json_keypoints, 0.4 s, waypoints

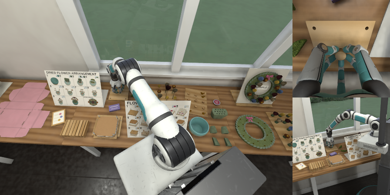R 739 -8 45, 1 0 -100, 100 5 0, 28, tips 0 -25 147, 21 -7 148, 12 16 148, -12 17 147, -22 -7 147. Base. Camera 6 150 943, 49 -30 -82, -52 -86 0
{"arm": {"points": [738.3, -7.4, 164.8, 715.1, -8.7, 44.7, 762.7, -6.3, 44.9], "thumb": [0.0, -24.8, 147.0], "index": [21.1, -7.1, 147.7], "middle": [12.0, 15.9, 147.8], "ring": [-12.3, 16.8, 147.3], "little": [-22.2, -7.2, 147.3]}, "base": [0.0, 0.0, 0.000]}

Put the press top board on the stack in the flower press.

{"arm": {"points": [737.0, -7.1, 177.5, 721.5, -8.4, 57.6, 750.3, -7.0, 57.4], "thumb": [0.0, -3.3, 135.8], "index": [-7.4, 3.1, 129.3], "middle": [-4.4, -5.7, 129.7], "ring": [3.0, -4.0, 131.0], "little": [4.0, 1.0, 130.8]}, "base": [0.1, 0.1, 0.000]}
